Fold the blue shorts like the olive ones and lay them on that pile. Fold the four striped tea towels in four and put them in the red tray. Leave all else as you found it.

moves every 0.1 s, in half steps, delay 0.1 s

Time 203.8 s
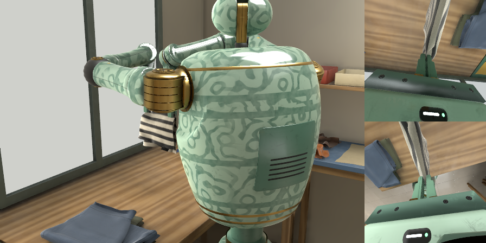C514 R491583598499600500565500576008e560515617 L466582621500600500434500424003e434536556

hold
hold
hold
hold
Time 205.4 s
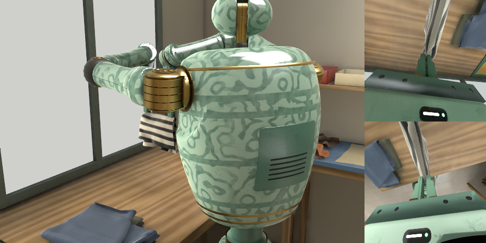C514 R491583598499600500565500576008e560515617 L466582621500600500434500424003e434536556

R501428518510478496500 L490422492512476498500
R501410520514472496500 L488404488514470496500
R501408520514472494500 L488404488514470496500
R499408524514472494500 L488404490512472496500
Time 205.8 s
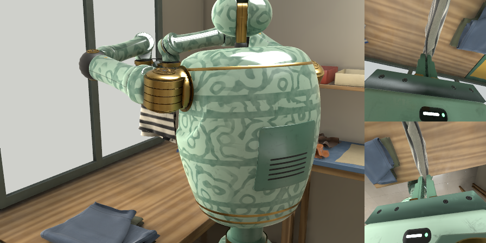C514 R491571601501600506554495584008e560509615 L464570620501600507446507416003e431529552

R497410524514472496500 L488406490512472496500
R497410522514472496500 L488406490514472496500
R499408520514472494500 L488408488514472496500
R499408520514472494500 L488406488514472496500
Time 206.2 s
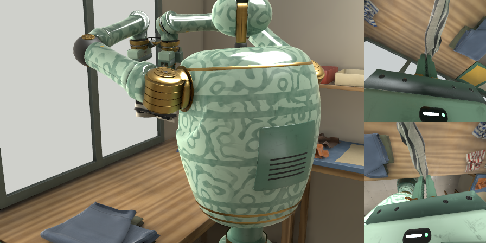C514 R490552606503599516536485592008e560500609 L462550618502599517464516408003e429517546

R497408520514472496500 L488406490512472496500
R497408522514472496500 L488406490512470496500
R499410522514472496500 L488408490514470496500
R499410520514472496500 L486408490514472496500
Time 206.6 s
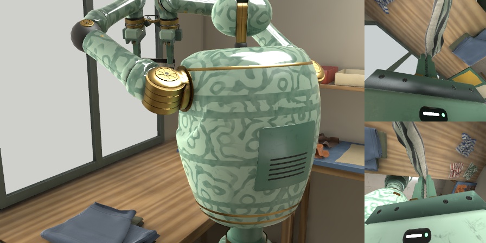C514 R490533611502597525516475595008e559493603 L459530616501596526485526405003e430507541

R497414520514474496500 L486412490512474496500
R498446512510484498500 L492444492508484498500
R500480504
hold
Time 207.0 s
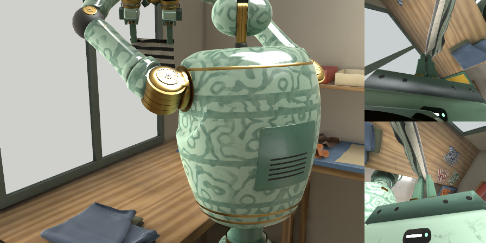C514 R489516615500594534498466594008e558489597 L457514613499594534502534406003e433498536

hold
hold
B501498498
B505493495
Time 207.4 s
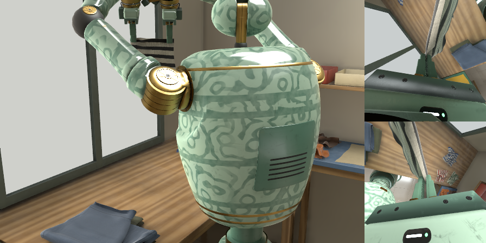C514 R489516615499594534498466594008e558489597 L456514614499594534502534406003e433498536

B509486490
B514480485
B517474481
B520470478
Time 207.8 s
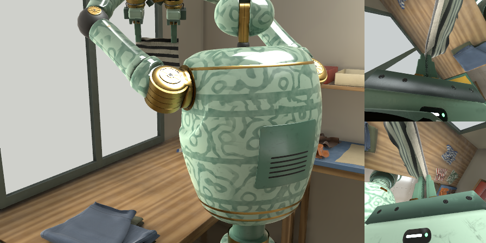C514 R495516621501594534501466594008e563489602 L462514621500594535500535406003e437499545

B522467476
B524464474
B523464474
B523464474
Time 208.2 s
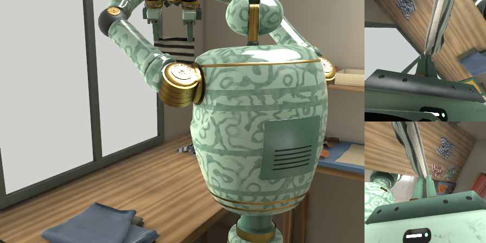C514 R511516639503594534507466594008e578489614 L478514641502594534493535406003e448498566

B522466475
B520470478
B517474481
L498498498 B514480485
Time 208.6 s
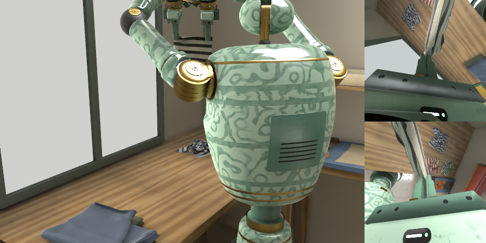C514 R530516656505594534514466593008e594489627 L497514661504594534486534407003e461498588

B510485489
B506492494
B502497498
B503497497
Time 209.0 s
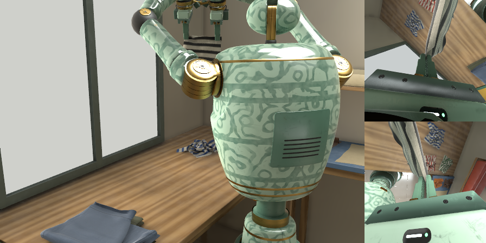C514 R539517664506594533517466592008e602489632 L507514670506594534483534408003e468498598

B507493494
B512489490
B515485487
B518482485
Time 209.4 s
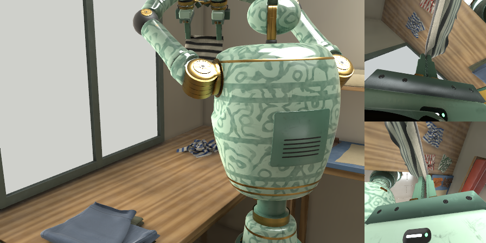C514 R542516667507594534519466592008e605489635 L509514673507594534482535408003e470498603

B520480483
R502498498 B522478480
B524476479
B526474478
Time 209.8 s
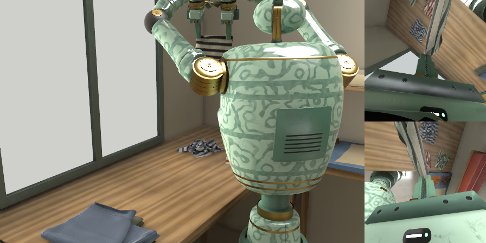C514 R554516679509594533523466591008e615489643 L522514686508594534477535409003e479498618

B525475478
B525475478
B524476479
B522478481
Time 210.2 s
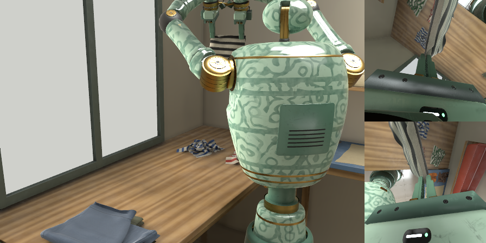C514 R570516693511594532529466589008e629489653 L539514703510594533471534411003e491498637

B520480483
B517483485
B514486488
B511490491
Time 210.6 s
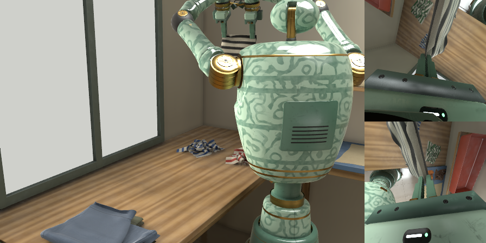C514 R584516704512594532534466588008e640489661 L553514715512594532467534412003e502498652

B507493494
hold
B502498498
B505497497
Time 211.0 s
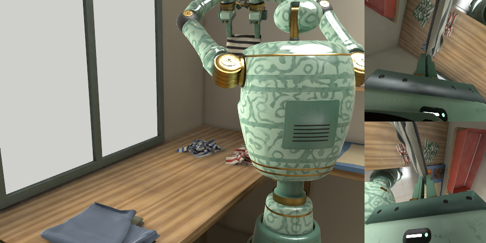C514 R589517708513594531535466587008e645489664 L559514720512594532465534413003e506498657

B508495494
B511493491
B515491489
B518489487
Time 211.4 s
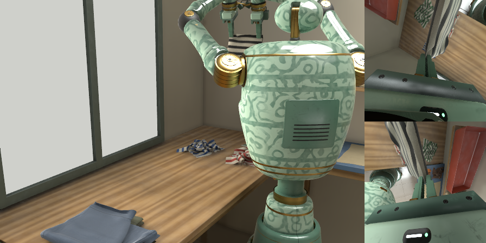C514 R592516711514594531537466586008e648489666 L562514723513594532464535413003e509498662

B520487485
B522485484
B524484483
B525484482
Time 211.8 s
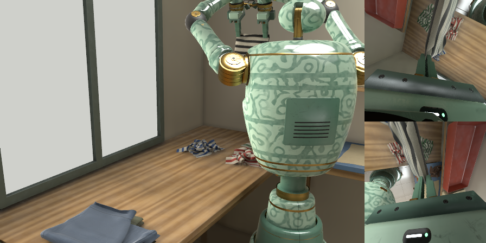C514 R602516719515594531540466585008e656489672 L573514733514594531460535415003e517498674

B526483481
B526483480
B525483481
B525484481
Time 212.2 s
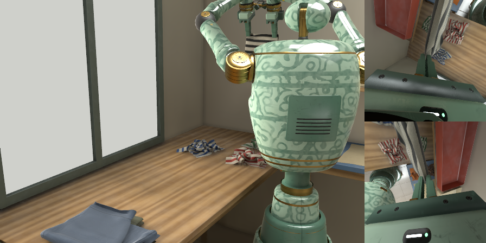C514 R616516730516594530545466583008e667489680 L587514746516594531455535417003e529498690

B524484482
B522486484
B519487486
B517489487
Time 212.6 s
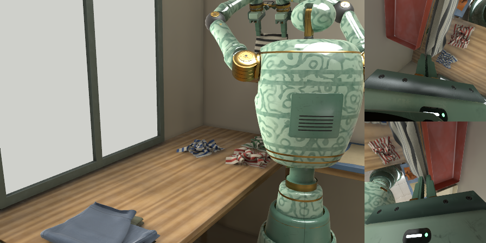C514 R630517740518594529549466580008e678489687 L602514757518594530451534420003e540498704

B515491489
B512493492
B508495495
B504497497
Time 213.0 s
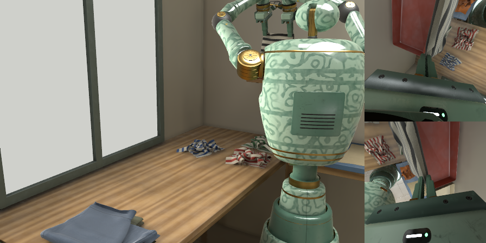C514 R639516745519594528552466578008e685489691 L611514763519594529449534421003e548498713

hold
hold
hold
hold
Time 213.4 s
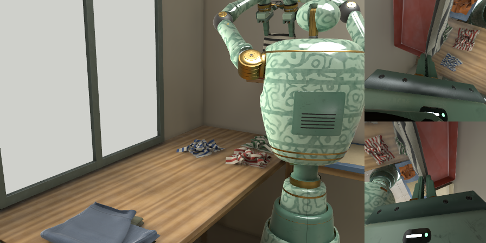C514 R640516746519594528552466578008e686489692 L613514764519594529448535422003e549498714

hold
hold
hold
hold
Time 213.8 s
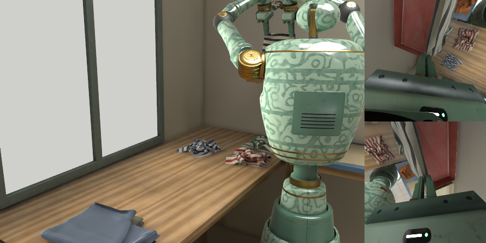C514 R640516746519594528552466578008e686489692 L612514764519594529448535422003e549498714

hold
hold
hold
hold
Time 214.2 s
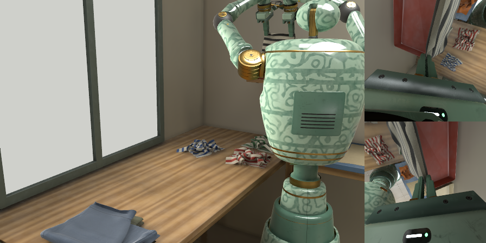C514 R640516746519594528552466578008e686489692 L612514764519594529448535422003e549498714

hold
hold
hold
hold
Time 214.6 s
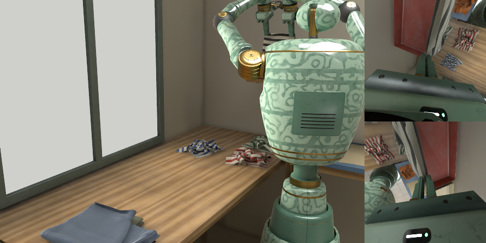C514 R640516746519594528552466578008e686489692 L612514764519594529448535422003e549498714

hold
hold
hold
hold
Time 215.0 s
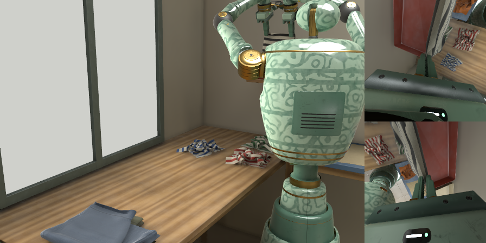C514 R640516746519594528552466578008e686489692 L612514764519594529448535422003e549498714

hold
hold
hold
R507504530502500500500 L507506530502500500500
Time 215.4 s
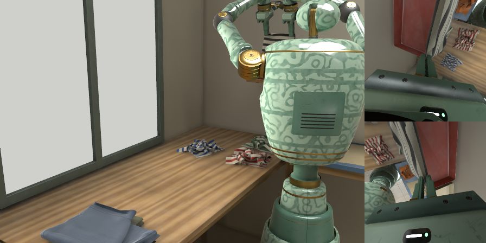C514 R640516746519594528552466578008e686489692 L612514764519594529448535422003e549498714

R514510562504500502500 L514514564504500502500
R517516579506500502500 L517520581504500504500
R517516581506498504500 L517518581506500502500
R517512577506498502500 L517514577508500502500
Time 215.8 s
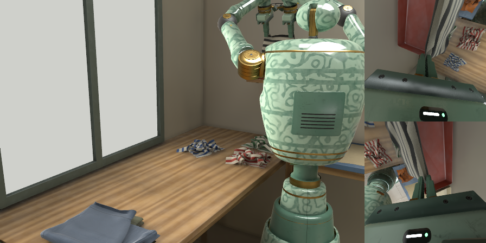C514 R642518756518594530552465578008e683494696 L615517775518594530448535422003e556501718

R514514570508500502500 L515518572
R512532546 L510534546506498502500
R507550520506500502500 L505552520506498502500
R502558504 L500558502506500502500
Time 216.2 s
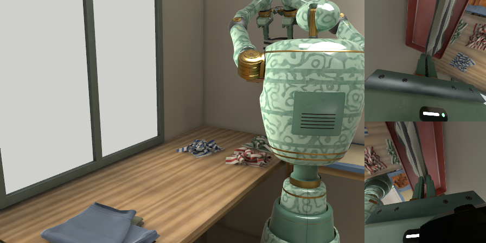C514 R645523770516593533553463577008e677501700 L618522789517593533448537423003e567506722

R502560498504500502500 L500558498
R502560500 L500558500502500502500
R502556502502500502500 L502556500502500502500
R502534500 L502536500
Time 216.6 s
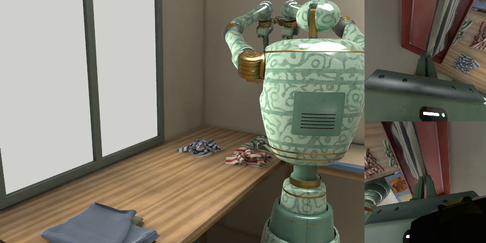C514 R646536771516592536553461576008e688506704 L618534789516592536447539424003e561513724

L500512498
R498498496
hold
hold
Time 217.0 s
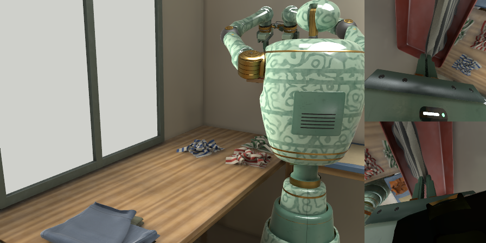C514 R646540771515592537553461576008e690508705 L618539789515592536447539424003e559515725

hold
hold
hold
hold
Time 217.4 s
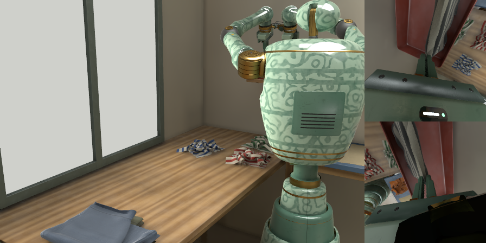C514 R646540771515592537553461576008e690508705 L618539790515592536447539424003e559515725

hold
hold
hold
hold
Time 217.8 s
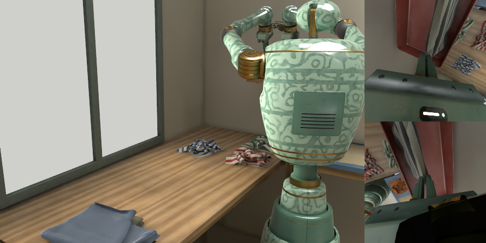C514 R646540771515592537553461576008e690508705 L618539790515592536447539424003e559515725

hold
hold
R513520516502500500500 L511520516504500500500e508506504
R523540531506500500500 L521540531506500502500
R527550541506500502500 L527550539506500502500
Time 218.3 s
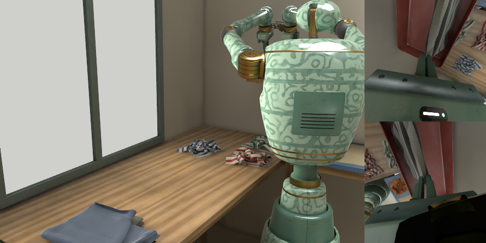C514 R646542772515592537553461575008e691509705 L619540791515592537447539425003e560515725

R527546539506500502500 L527548537506500502500
R521542531 L521542531506500500500
R517538525504500500500 L517538525
R517536523504500500500 L517536523504500500500
